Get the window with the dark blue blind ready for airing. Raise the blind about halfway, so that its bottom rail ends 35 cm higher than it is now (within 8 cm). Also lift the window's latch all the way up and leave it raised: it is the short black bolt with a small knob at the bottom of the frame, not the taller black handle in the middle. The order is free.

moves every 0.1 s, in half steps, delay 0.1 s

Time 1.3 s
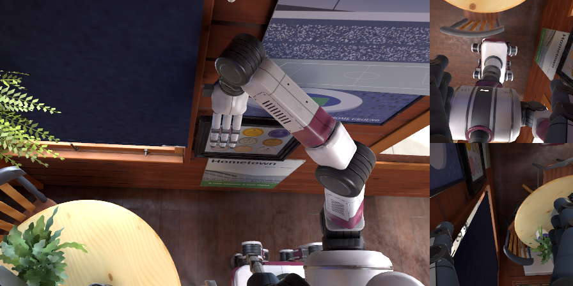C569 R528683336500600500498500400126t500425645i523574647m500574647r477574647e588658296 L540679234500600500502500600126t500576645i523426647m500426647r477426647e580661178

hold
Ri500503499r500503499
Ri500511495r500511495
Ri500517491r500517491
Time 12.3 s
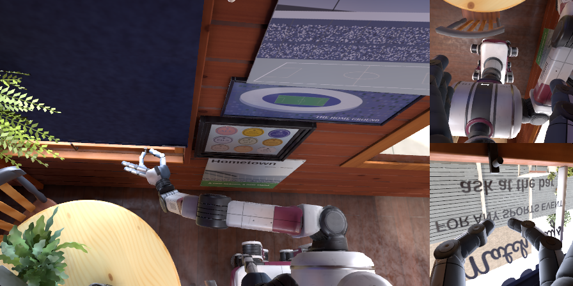C569 R472826360457519588410500456015t500482645i523603629m500516647r477603629e529745287 L540691234500600500502500600126t500576645i523426647m500426647r477426647e573673173

R501418509518504510500
R500426504510502505500
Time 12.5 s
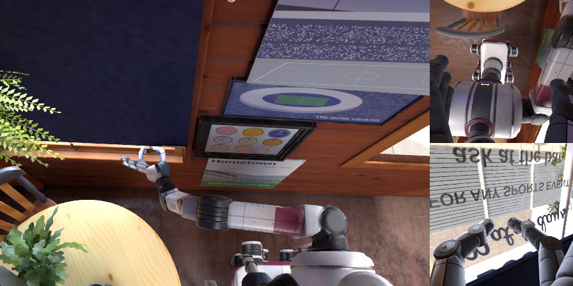C569 R472819361458513590410500457016t500482645i523603629m500516647r477603629e529744286 L540691234500600500502500600126t500576645i523426647m500426647r477426647e573673173

R501436502
R500448500503502501500
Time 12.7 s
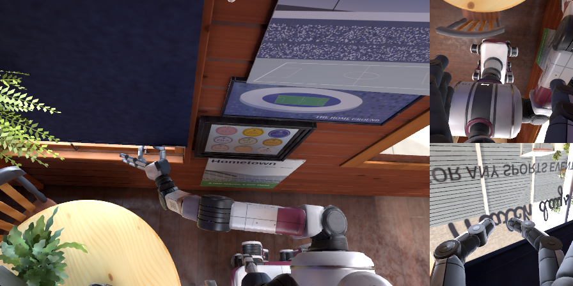C569 R472811362458509590409500458016t500482645i523603629m500516647r477603629e529739285 L540691234500600500502500600126t500576645i523426647m500426647r477426647e573673173

R500448500
R500434500
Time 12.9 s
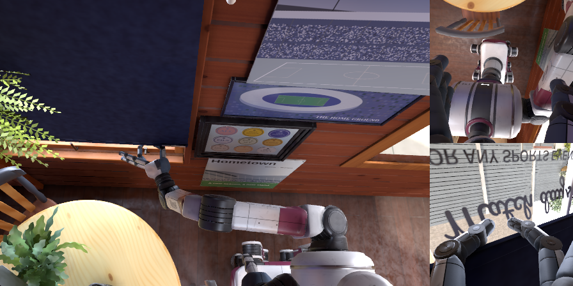C569 R472806362458509590409500458016t500482645i523603629m500516647r477603629e530734284 L540692234500600500502500600126t500576645i523426647m500426647r477426647e573673173

R499418498
R500406500
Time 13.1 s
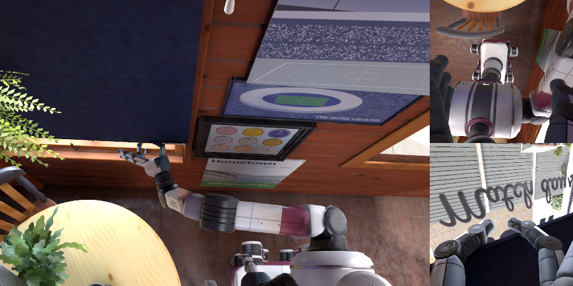C569 R472799362458508590409499458016t500482645i523603629m500516647r477603629e531729283 L540691234500600500502500600126t500576645i523426647m500426647r477426647e573673173

R500400500
R501398497
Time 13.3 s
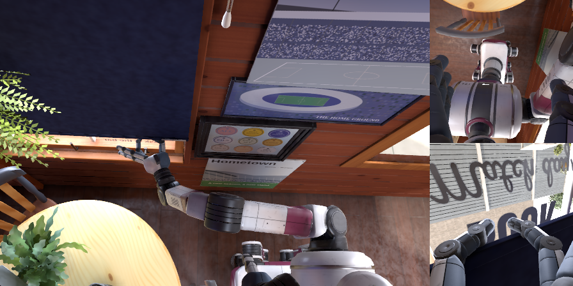C569 R472786362458508591409499458016t500482645i523603629m500516647r477603629e535717282 L540691234500600500502500600126t500576645i523426647m500426647r477426647e573673173

R502398499
R502398499
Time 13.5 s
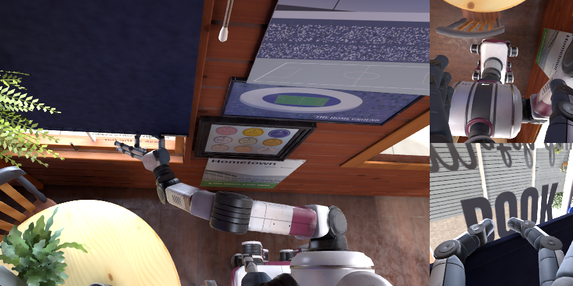C569 R472778361458508590409499458016t500482645i523603629m500516647r477603629e536713281 L540691234500600500502500600126t500576645i523426647m500426647r477426647e573673173

R502398499t500501501
R500398500
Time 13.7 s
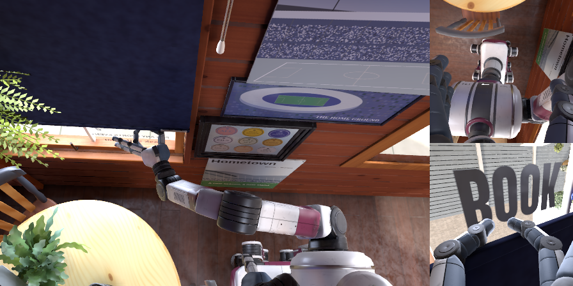C569 R472765362458508591409499458016t500482645i523603629m500516647r477603629e542702280 L540691234500600500502500600126t500576645i523426647m500426647r477426647e573673173

R502396499
R501396497t500501500
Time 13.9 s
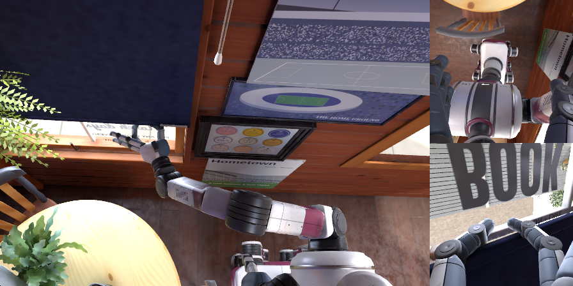C569 R472753362458508591409499458016t500482646i523603629m500516647r477603629e547695279 L540691234500600500502500600126t500576645i523426647m500426647r477426647e573673173

R499398498
R499398498t500501499
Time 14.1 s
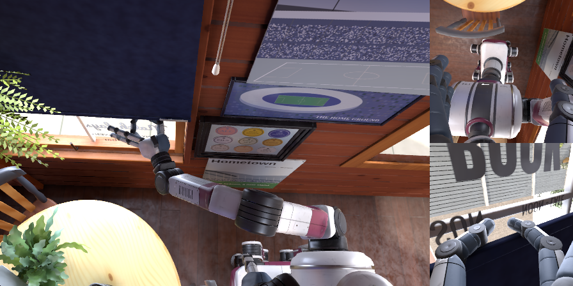C569 R472745362458508591409499458016t500482646i523603629m500516647r477603629e549692278 L540691234500600500502500600126t500576645i523426647m500426647r477426647e573673173

R502402499
R502408499
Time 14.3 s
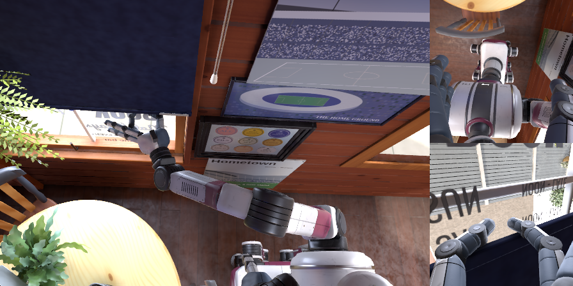C569 R472735362458508591409499458015t500482645i523603629m500516647r477603629e554687277 L540691234500600500502500600126t500576645i523426647m500426647r477426647e573673173

R501424497
R501444497
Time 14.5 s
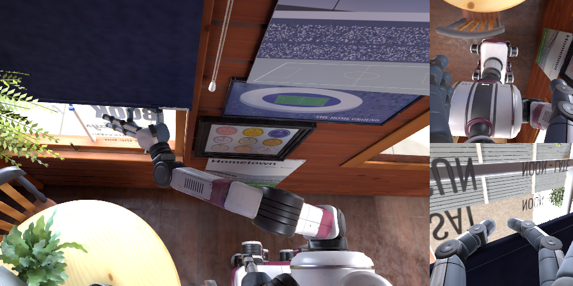C569 R472724362458508591409499458015t500483645i523603629m500516647r477603629e560682277 L540691234500600500502500600126t500576645i523426647m500426647r477426647e573673173

R502468499
R502486499
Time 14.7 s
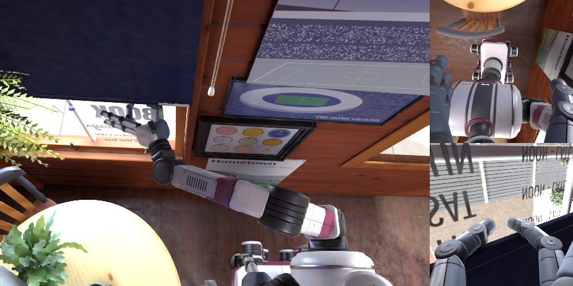C569 R472721362458508591409499458015t500483645i523603629m500516647r477603629e561681277 L540691234500600500502500600126t500576645i523426647m500426647r477426647e573673173

hold
Rt500499500
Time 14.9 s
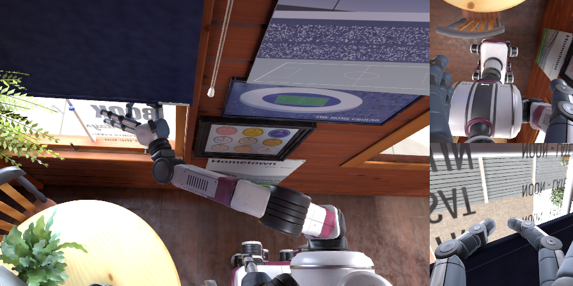C569 R472720362458508591409499458015t500483645i523603629m500516647r477603629e561681277 L540691234500600500502500600126t500576645i523426647m500426647r477426647e573673173

hold
R496506491t500490500m500509500
R493520478t500479500m500517500
R488530463t500477499
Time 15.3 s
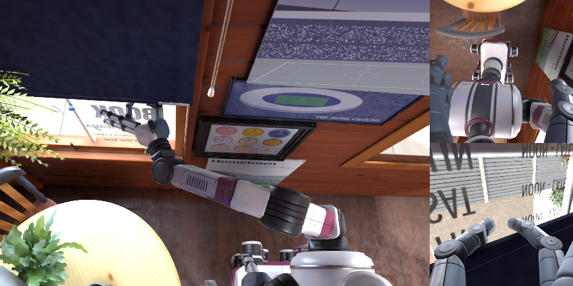C569 R472721360458508591409499458022t500479645i523603629m500519647r477603629e560682276 L540691234500600500502500600126t500576645i523426647m500426647r477426647e573673173

R481528453t500487500
R476520444t500496500
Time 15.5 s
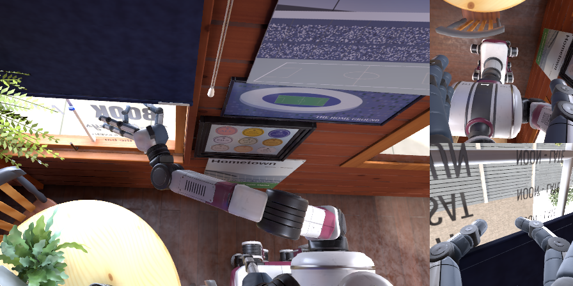C569 R471723357458508591409500458042t500468645i523603629m500528647r477603629e559683275 L540691234500600500502500600126t500576645i523426647m500426647r477426647e573673173

R476512437t500502500
R476508432t500502500
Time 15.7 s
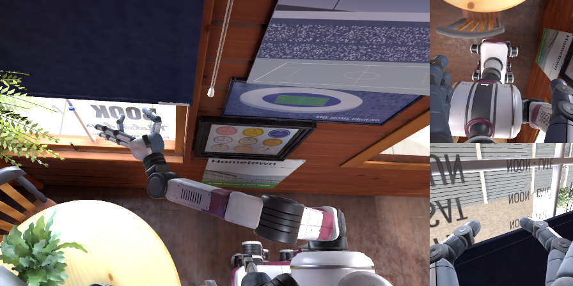C569 R468725351459508591409500458051t500463645i523603629m500532647r477603629e558684272 L540692234500600500502500600126t500576645i523426647m500426647r477426647e573673173

R474506434
R479506445
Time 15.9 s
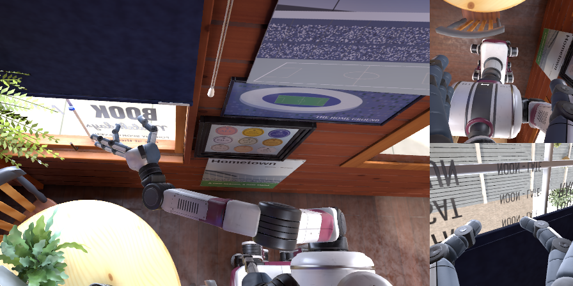C569 R465726342459508591409500458050t500464645i523603629m500532647r477603629e556686267 L540691234500600500502500600126t500576645i523426647m500426647r477426647e573673173

R483504459
R491500475e497502499
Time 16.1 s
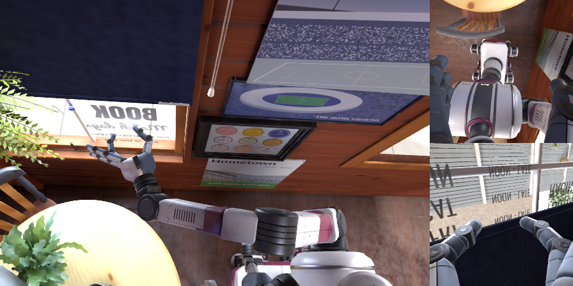C569 R463727337459509591409500458050t500465645i523603629m500532647r477603629e556687266 L540691234500600500502500600126t500576645i523426647m500426647r477426647e573673173

hold
hold
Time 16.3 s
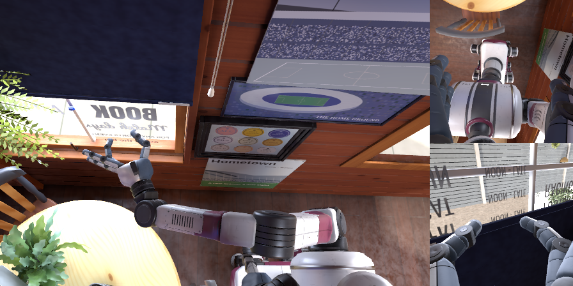C569 R462727334459509591409500459050t500465645i523603629m500532647r477603629e556687266 L540691234500600500502500600126t500576645i523426647m500426647r477426647e573673173

R498500501
hold
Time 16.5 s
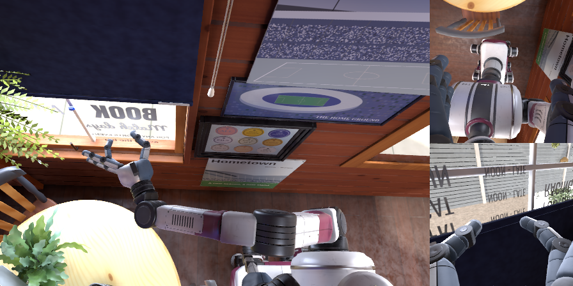C569 R462727334459508591409500458050t500465645i523603629m500532647r477603629e556687266 L540691234500600500502500600126t500576645i523426647m500426647r477426647e573673173

hold
hold
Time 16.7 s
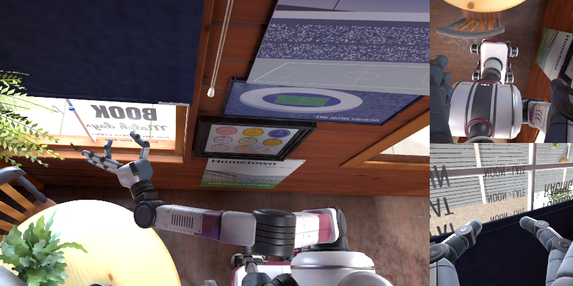C569 R462727334459508591409500458050t500465645i523603629m500532647r477603629e556687266 L540691234500600500502500600126t500576645i523426647m500426647r477426647e573673173

hold
hold
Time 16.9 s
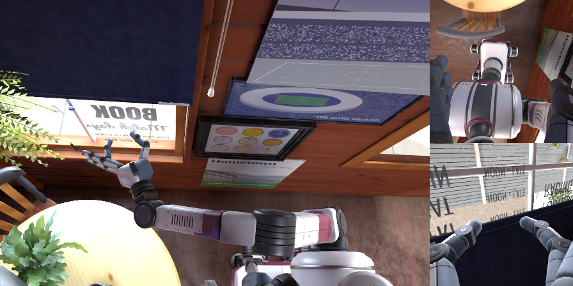C569 R462727334459509591409500458050t500465645i523603629m500532647r477603629e556687266 L540691234500600500502500600126t500576645i523426647m500426647r477426647e573673173

hold
hold
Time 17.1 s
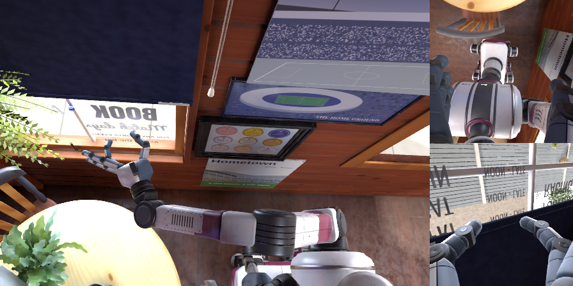C569 R462727334459509591409500458050t500465645i523603629m500532647r477603629e556687266 L540691234500600500502500600126t500576645i523426647m500426647r477426647e573673173

hold
hold
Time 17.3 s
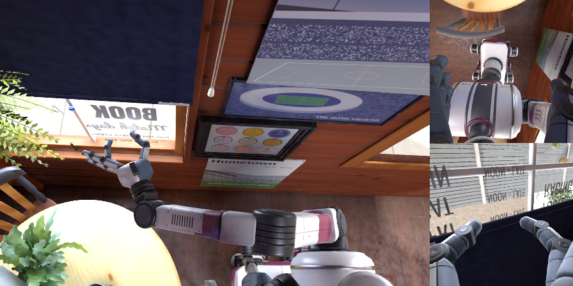C569 R462727334459509591409500458050t500465645i523603629m500532647r477603629e556687266 L540691234500600500502500600126t500576645i523426647m500426647r477426647e573673173

done
